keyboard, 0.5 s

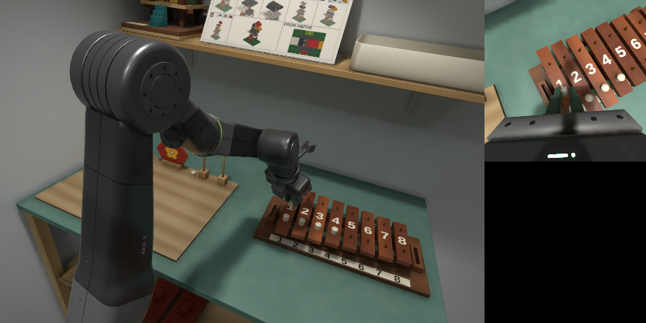R 182 491 637, 33 88 34, 71 1 -71, 16. Base. Camera 606, 5 51 86, 100 -9 0

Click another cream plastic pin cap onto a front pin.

> d103 r10 s61 e4 x16
